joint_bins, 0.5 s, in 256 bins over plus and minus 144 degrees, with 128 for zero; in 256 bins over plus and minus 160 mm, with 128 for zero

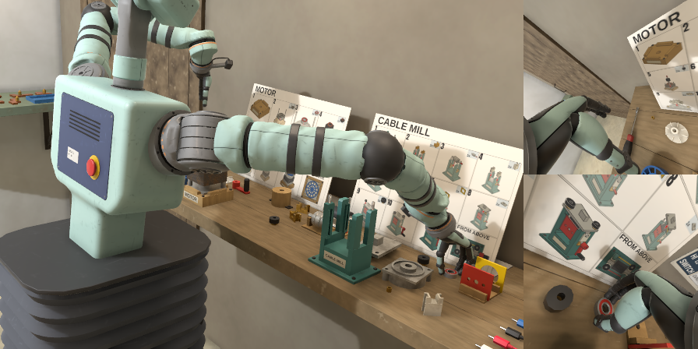R joints 78 74 -99 77 -131 44 -118, 593 -469 14, 0 0 -100, 88 -47 0, 28, tips 13 18 105, 18 58 105, 4 58 105. L joints 130 84 -116 114 -133 104 -106, 483 350 262, 0 0 -100, -56 -83 0, 81, tips 13 10 103, 18 -89 104, 3 -90 105. Torso joints 252. Base. Camera -541 -1057 612, 64 70 -32, 75 -66 6

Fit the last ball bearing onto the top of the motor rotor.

129 129 128 129 128 129 127 36 128 131 127 128 125 128 128 125 128 128 128 128 128 128 128 128 255 128 128 128 128 128 128 128 128 128 128 128 128 128
